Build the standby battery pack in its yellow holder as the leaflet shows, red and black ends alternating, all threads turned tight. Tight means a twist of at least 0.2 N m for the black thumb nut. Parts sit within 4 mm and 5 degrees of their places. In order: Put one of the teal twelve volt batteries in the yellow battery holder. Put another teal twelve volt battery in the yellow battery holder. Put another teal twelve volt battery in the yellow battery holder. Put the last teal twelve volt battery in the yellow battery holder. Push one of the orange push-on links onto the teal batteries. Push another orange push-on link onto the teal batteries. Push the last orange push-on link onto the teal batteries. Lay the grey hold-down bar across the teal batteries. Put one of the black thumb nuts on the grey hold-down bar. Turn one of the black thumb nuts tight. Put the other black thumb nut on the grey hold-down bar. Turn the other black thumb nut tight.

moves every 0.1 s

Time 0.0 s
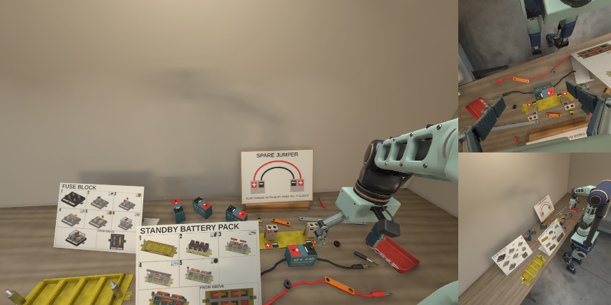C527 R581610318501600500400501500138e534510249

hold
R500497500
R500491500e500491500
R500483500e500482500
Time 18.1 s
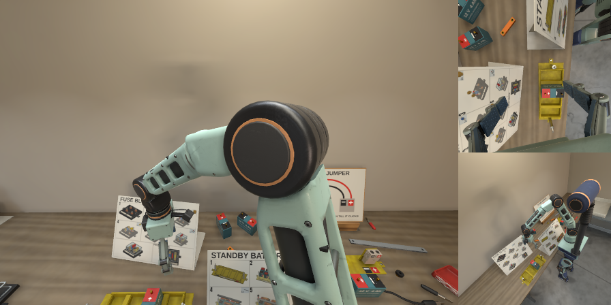C527 R450634332500600502527502404129e512519287

R536486535499494499500
R536487536499493499500
R536490537499493500500
R537496537499493500500
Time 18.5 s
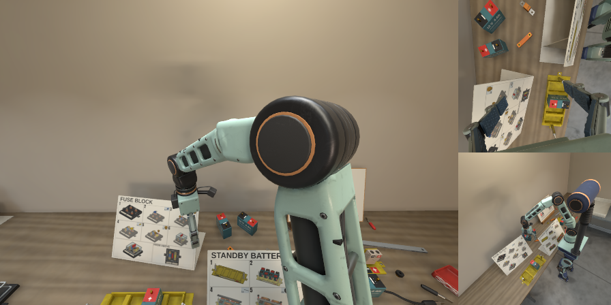C527 R465629348500600500536500407129e519519290

R538505535499492499500
R536514533499492500500
R535522531499492500500
R533528529499493500500
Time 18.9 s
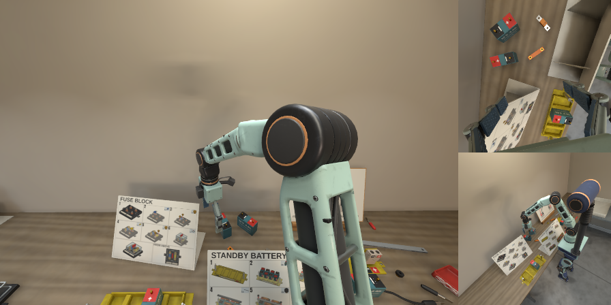C527 R482634362500600497548497412129e524523299

R532530529500493500500
R532529529500493500500
R532527531501493500500
R533526533502493500500
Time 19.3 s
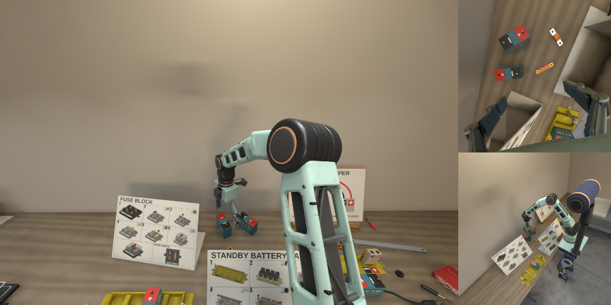C527 R496647376500600496557497418129e529531311

R532523534502493500500
R532521534502493500500
R533521536503493500500
R533521536503493500500
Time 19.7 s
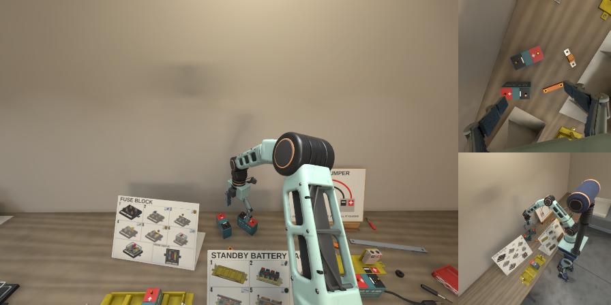C527 R511657391500600498566498425129e536541321

R530521532503494500500
R525523526502494500500
R518520517501495500500
R510515508501497500500
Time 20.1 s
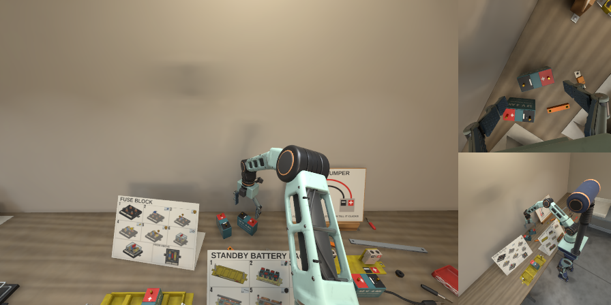C527 R522667402500600499573500432129e541552328

R504510502
R502506500
hold
R500501500500499500500
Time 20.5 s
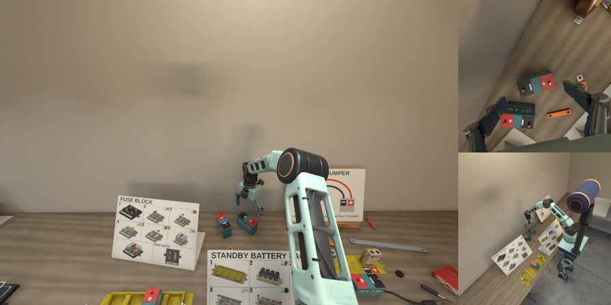C527 R524670402500600500574500432129e542554329

hold
R500500500500500500500
hold
hold
hold
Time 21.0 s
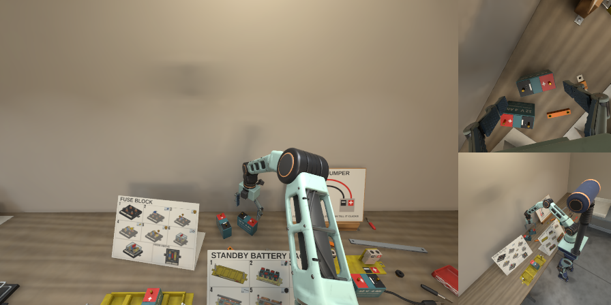C527 R524670403500600500574500433129e542554329

R501512499
R502525498
R502533498500501500500
R501532499
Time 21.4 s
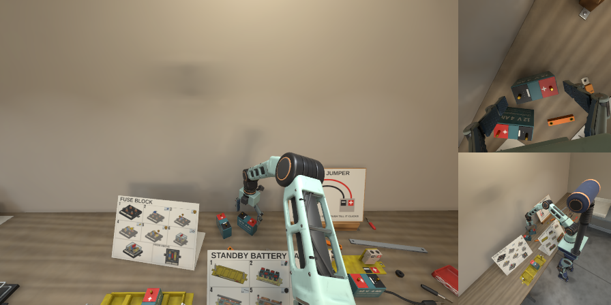C527 R524681402500600500574500432129e542558332

R501524499
R501516500
R500508500
R500504500
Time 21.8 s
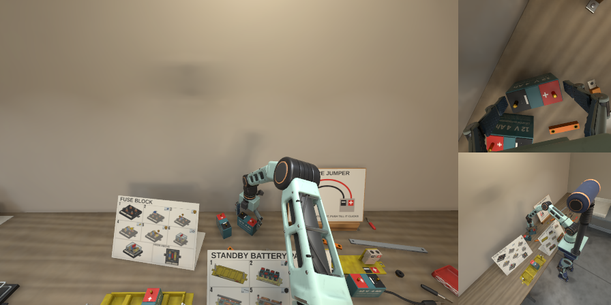C527 R524687402500600500573500432129e542563334

R500502500
hold
hold
R500500500500500500468
hold
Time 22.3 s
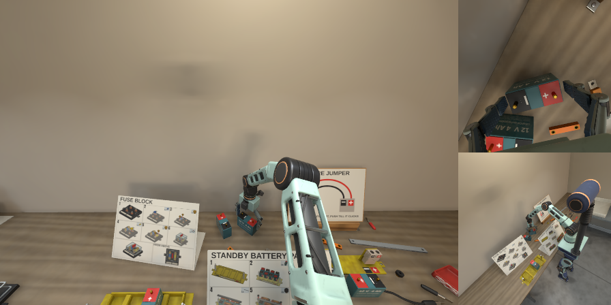C527 R524688402500600500573500432129e542563334

hold
hold
hold
hold
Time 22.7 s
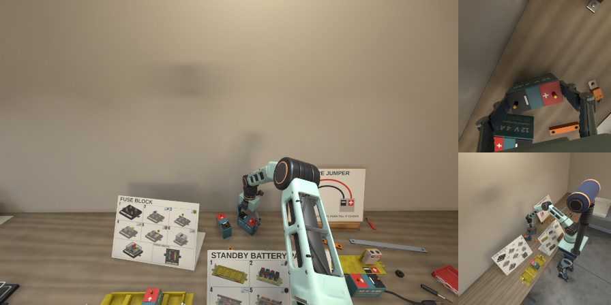C527 R524688402500600500573500432109e542563334

hold
hold
R496488498
R493474497500501500500
R489457496501502500500
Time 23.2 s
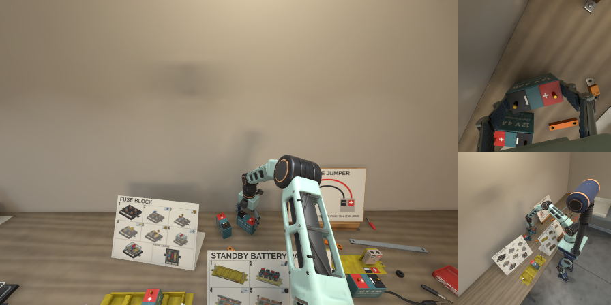C527 R523683401500600500573500432109e542560332

R487448493501503500500e491466481
R486444493501503500500
R485445493501502500500
R484448490500503500500
